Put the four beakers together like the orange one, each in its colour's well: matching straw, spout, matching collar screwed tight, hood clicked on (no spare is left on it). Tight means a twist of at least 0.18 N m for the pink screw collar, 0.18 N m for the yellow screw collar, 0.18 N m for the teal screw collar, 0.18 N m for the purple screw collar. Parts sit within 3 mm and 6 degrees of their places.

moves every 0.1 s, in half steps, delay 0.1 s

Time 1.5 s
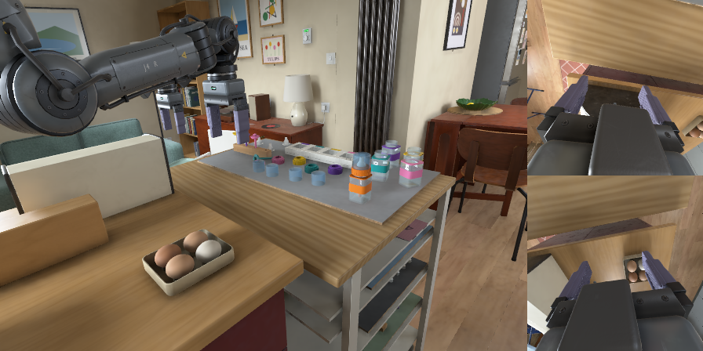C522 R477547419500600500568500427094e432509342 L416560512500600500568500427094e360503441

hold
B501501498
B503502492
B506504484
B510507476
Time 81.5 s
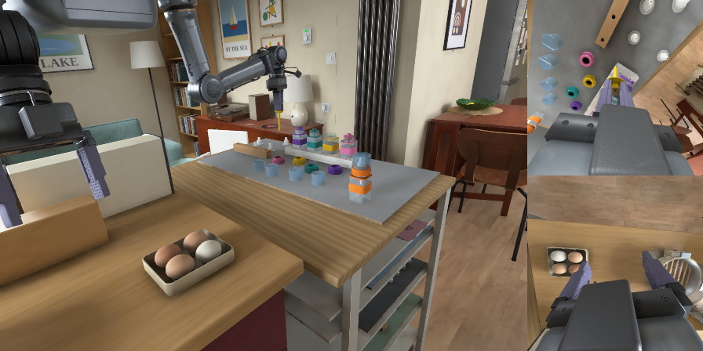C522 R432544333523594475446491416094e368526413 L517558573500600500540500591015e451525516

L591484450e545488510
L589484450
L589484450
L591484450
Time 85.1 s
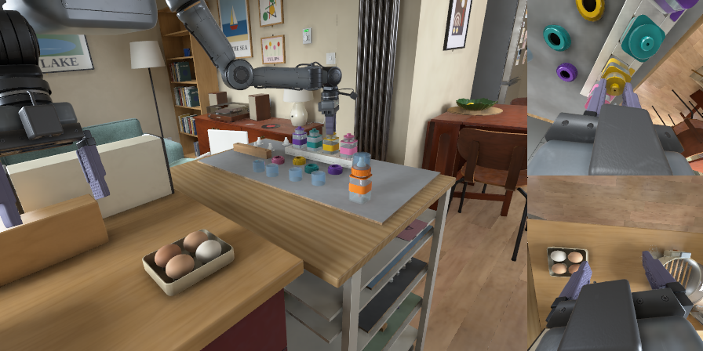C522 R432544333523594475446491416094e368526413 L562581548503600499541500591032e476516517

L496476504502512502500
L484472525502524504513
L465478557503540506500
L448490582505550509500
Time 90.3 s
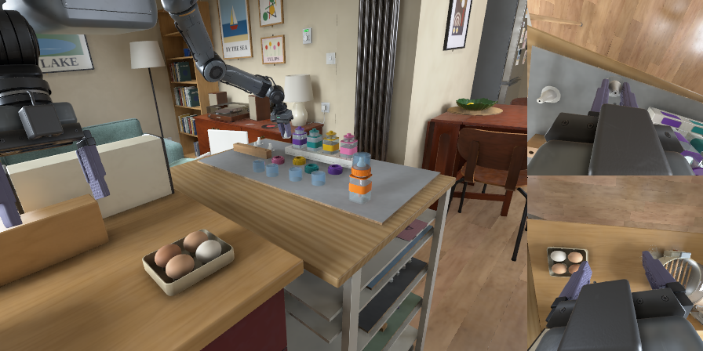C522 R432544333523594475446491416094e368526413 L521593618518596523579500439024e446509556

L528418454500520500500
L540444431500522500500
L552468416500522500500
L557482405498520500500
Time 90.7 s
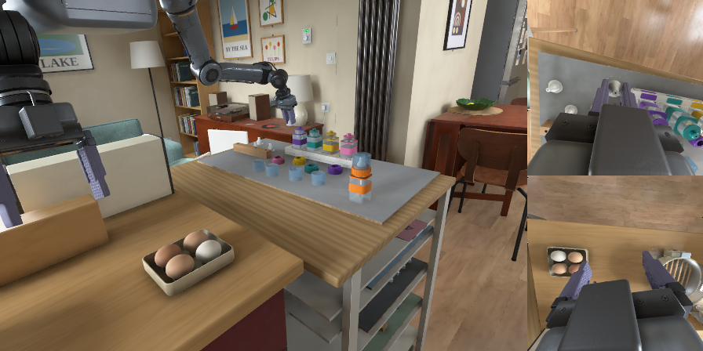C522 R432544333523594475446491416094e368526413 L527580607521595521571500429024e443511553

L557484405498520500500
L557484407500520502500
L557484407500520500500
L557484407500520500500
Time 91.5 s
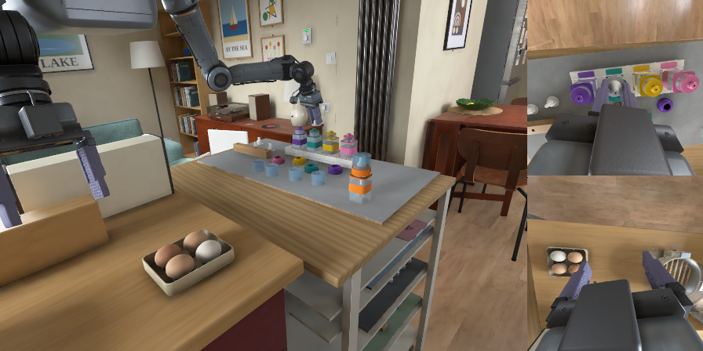C522 R432544333523594475446491416094e368526413 L554572562527596513544500410024e457517539

L552488414500518500500
L536502439500514500500
L519514468500512500500
L507512489
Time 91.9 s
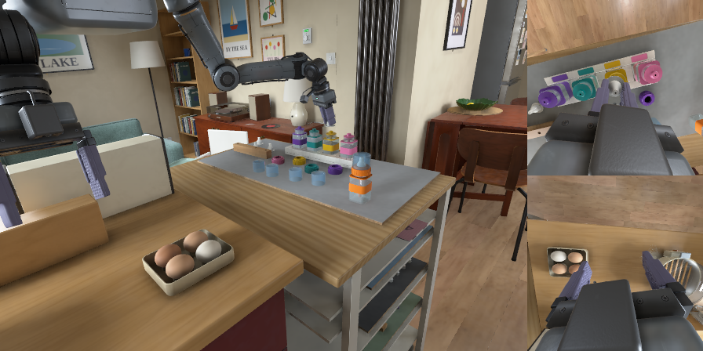C522 R432544333523594475446491416094e368526413 L562572549528596511534501406024e463517536

hold
L500500498
hold
hold
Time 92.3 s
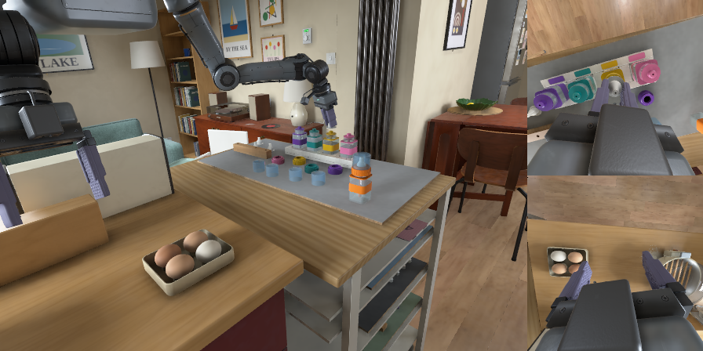C522 R432544333523594475446491416094e368526413 L562573548528596510533500405024e463516536

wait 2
L500510500
L500520500
L500524502
L500522502
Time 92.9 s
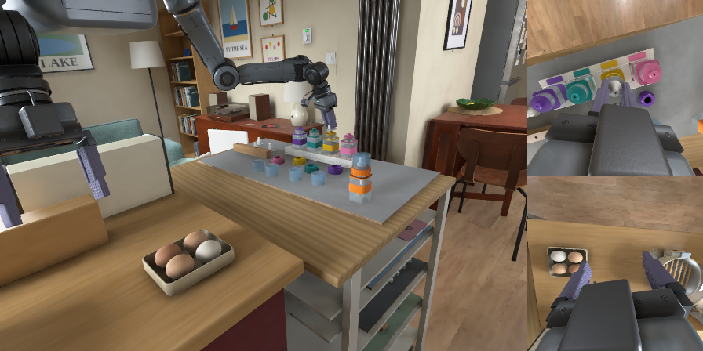C522 R432544333523594475446491416094e368526413 L562576548528596510533500405024e463516538

L500516500
L500512500
hold
hold
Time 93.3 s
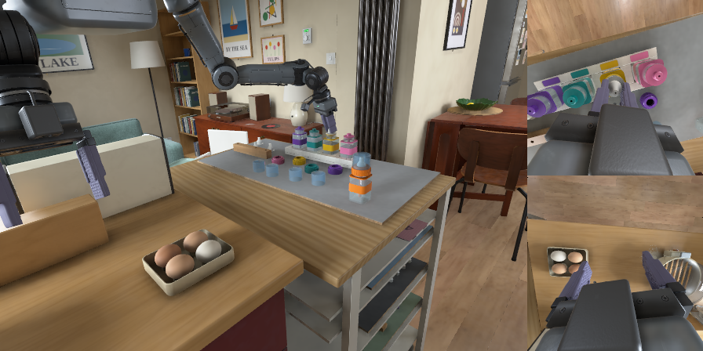C522 R432544333523594475446491416094e368526413 L562579548528595510533500405024e462516539

hold
L500502500500500500516
hold
hold
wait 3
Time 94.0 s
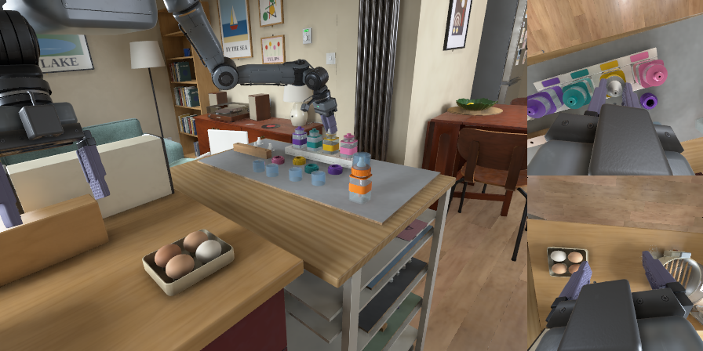C522 R432544333523594475446491416094e368526413 L562579548528595510533500405038e462516539

L500490500
L500472500
L489452505498500502505
L472432518497500508500
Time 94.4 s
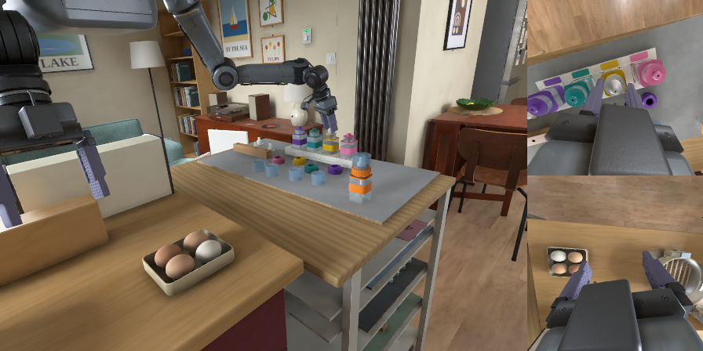C522 R432544333523594475446491416094e368526413 L562575548528596510533500405045e463517536

L451446536497500510500
L429486552497500508500e495520445
L412518562497500510500e475524447
L410528562497500510500e472520455
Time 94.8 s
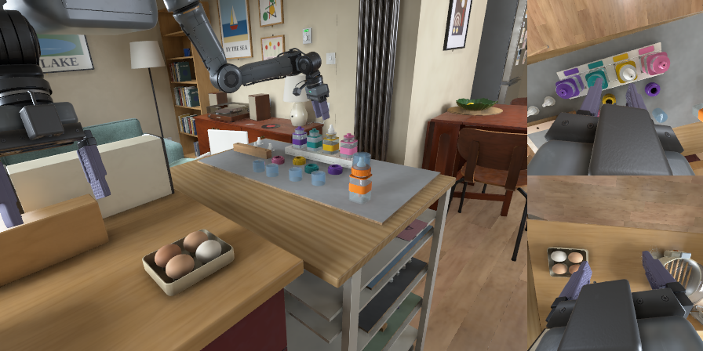C522 R432544333523594475446491416094e368526413 L550567557523597507532500405045e462521524

L414526562497500508500e473514471
L412528564499500508500e474512481
L412528562499500510500e474508494
L412528560499500510500e476506500
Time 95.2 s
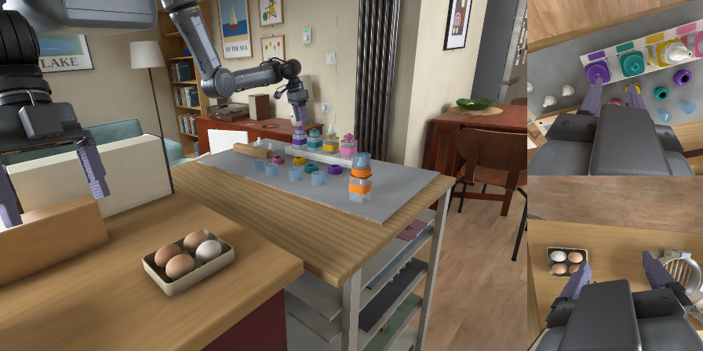C522 R432544333523594475446491416094e368526413 L530573571517598505532500405045e457523520

L414526562497500508500
L412528562497498508500
L416526563499500508500
L414526560499500508500e470498525
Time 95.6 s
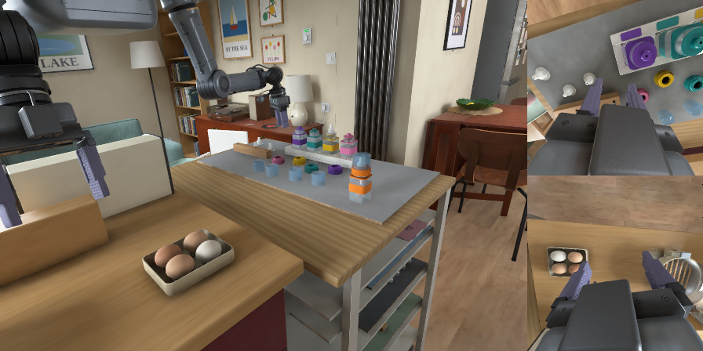C522 R432544333523594475446491416094e368526413 L511579585511599503533499405045e451524524

L414526562497500508500
L414526560497500508500
L418530561499500508500
L423542555497500508500
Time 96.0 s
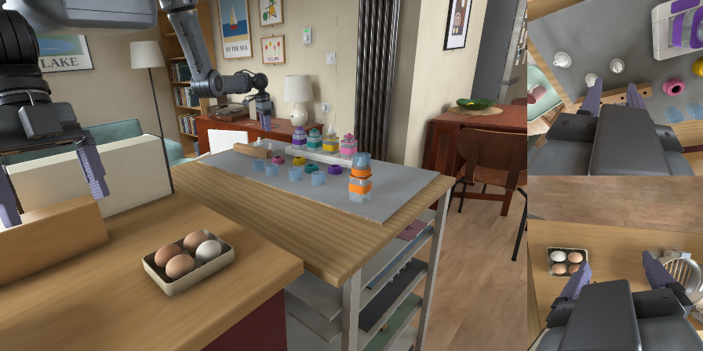C522 R432544333523594475446491416094e368526413 L492585598505600501532500405045e443522532

L442546541497500506500
L472542522500500504500
L491532505500500504500
L498514500
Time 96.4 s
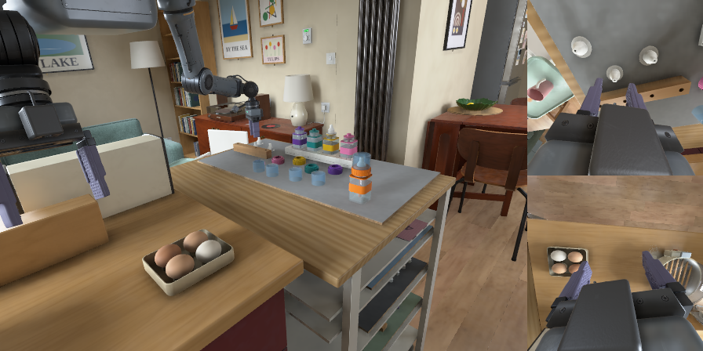C522 R432544333523594475446491416094e368526413 L482595606500600499532499405045e436519540

hold
hold
hold
hold
L500516500
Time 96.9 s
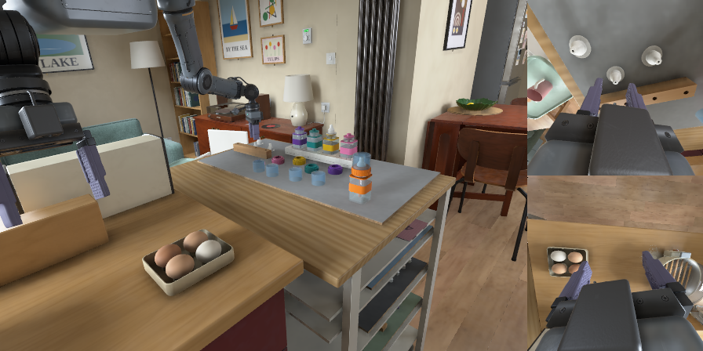C522 R432544333523594475446491416094e368526413 L481596606500600500532500405045e436519540

L500532498
L500546498
L502552498
L500540500
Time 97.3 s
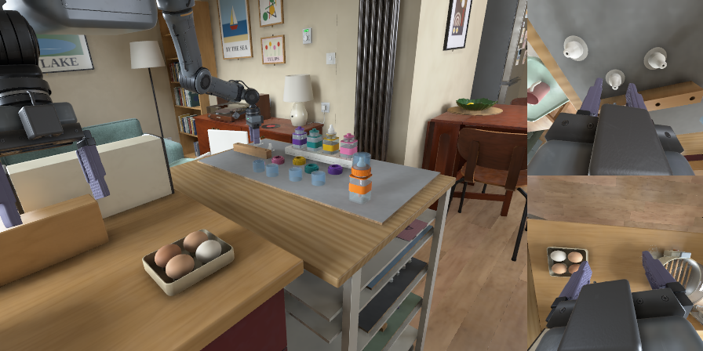C522 R432544333523594475446491416094e368526413 L482604605500600499532499405045e434518543

L498522500
L500510500
hold
hold
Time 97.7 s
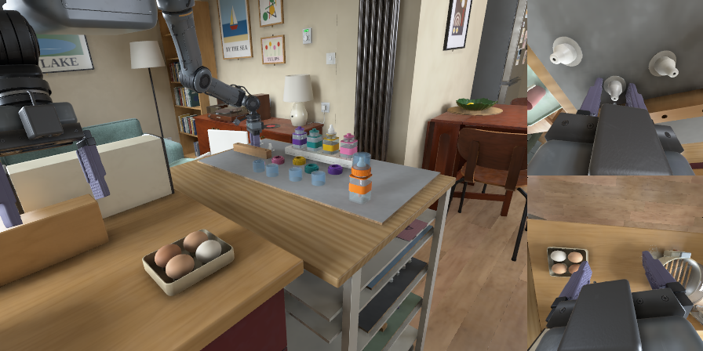C522 R432544333523594475446491416094e368526413 L481609605500600499532500405045e434517544

L500498502502500500475
hold
L500500500
hold
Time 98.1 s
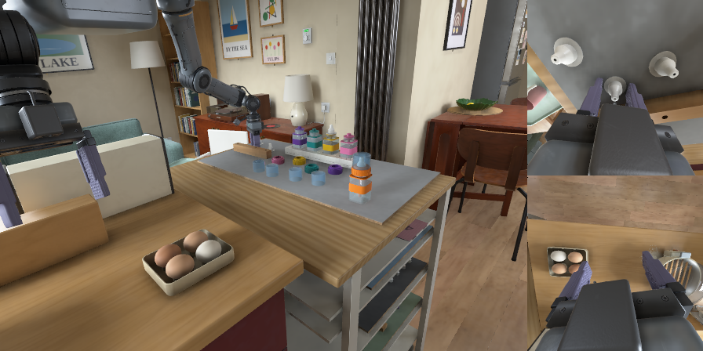C522 R432544333523594475446491416094e368526413 L482608606500600500532500405045e434518544

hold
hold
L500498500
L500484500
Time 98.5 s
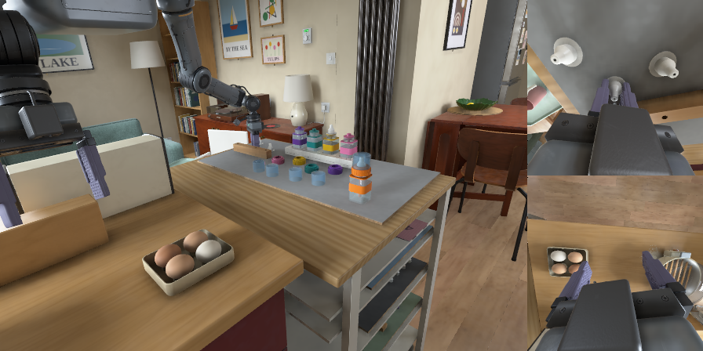C522 R432544333523594475446491416094e368526413 L482608606500600500532500405024e434518544

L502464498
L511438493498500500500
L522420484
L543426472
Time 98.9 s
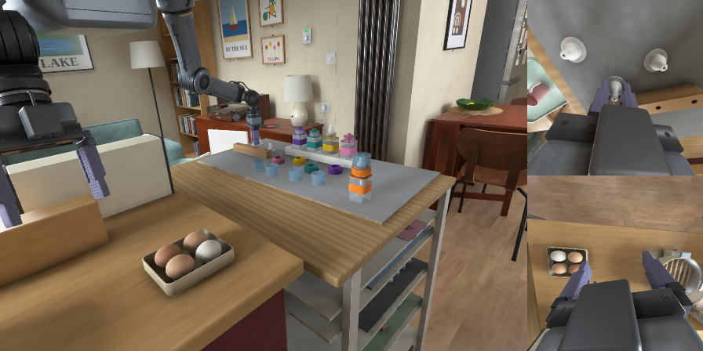C522 R432544333523594475446491416094e368526413 L483598605500600500532500405024e436520539

L564442458
L577456447
L581466445
L583470445500500500500
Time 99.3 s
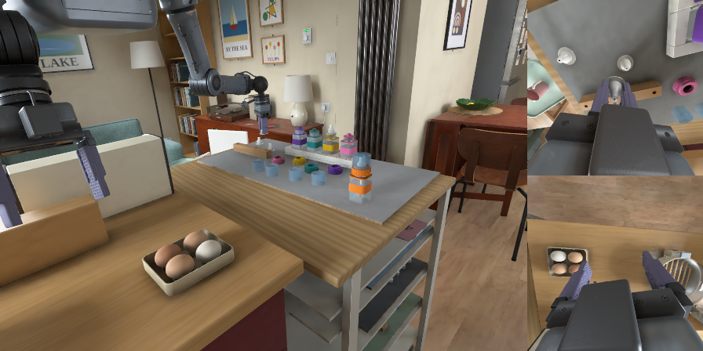C522 R432544333523594475446491416094e368526413 L497585595500600500532500405024e449522530

L583470445
L583468445
L581468447
L583468447
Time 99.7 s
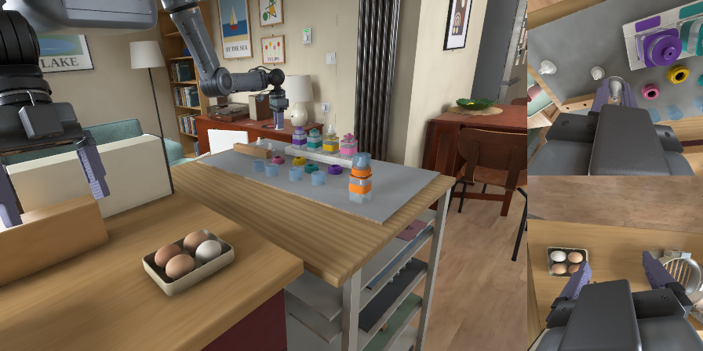C522 R432544333523594475446491416094e368526413 L516578583500600500532500405024e460522523

L583468447
L581468447
L581470445
L579482447
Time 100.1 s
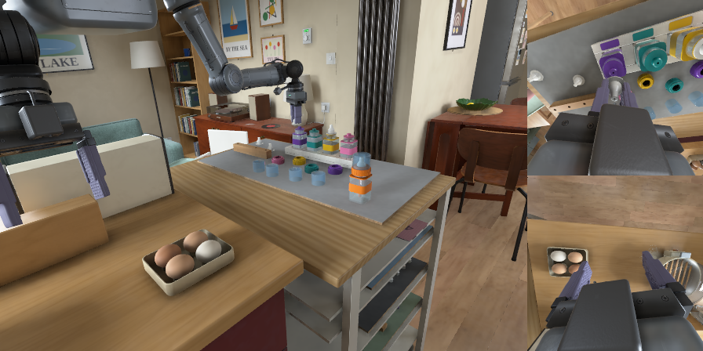C522 R432544333523594475446491416094e368526413 L534571571500600500532500405024e469519520

L573494452
L547514470
L519528488
L502524498
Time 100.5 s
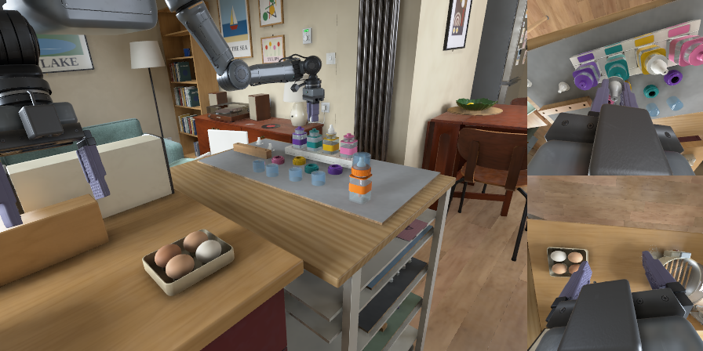C522 R432544333523594475446491416094e368526413 L547572562500600500532500405024e472517524

hold
hold
hold
hold
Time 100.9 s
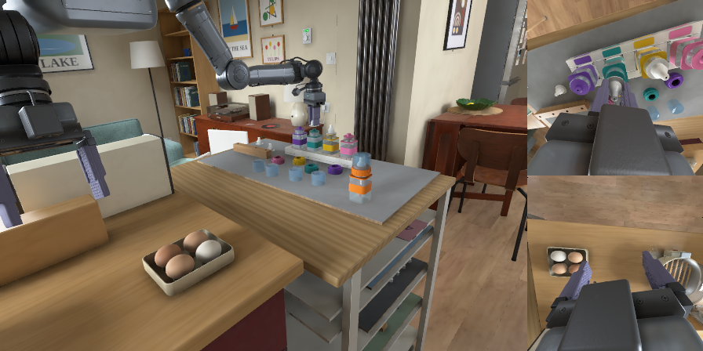C522 R432544333523594475446491416094e368526413 L547574562500600500532500405024e471517524

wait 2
L502510498
L502518498
L500522500
L500522500
